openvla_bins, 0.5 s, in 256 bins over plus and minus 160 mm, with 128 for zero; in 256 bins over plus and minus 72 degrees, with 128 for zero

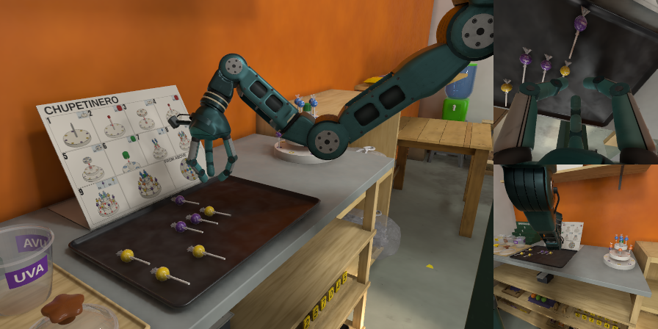R -82 22 905, 2 94 33, 74 -23 63, 29, tips 0 -23 152, 20 11 152, -20 12 152. Base. Camera 1237, -1 -94 -33

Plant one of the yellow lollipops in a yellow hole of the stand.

124 152 122 128 125 127 50 128 128 128 128 128 128 128 128 128 128 128 128
